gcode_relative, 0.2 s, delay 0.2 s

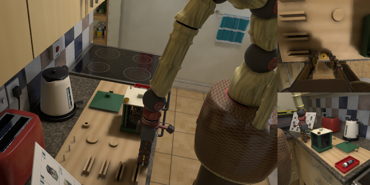R 338 335 946, 0 1 -100, 26 -96 -1, 40. Camera 115 1074 1738, 30 -79 -54, -90 -42 11

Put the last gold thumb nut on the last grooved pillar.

G91 G1 X0.0 Y0.0 Z0.0 A0.0 B0.0 C0.0 S12.0
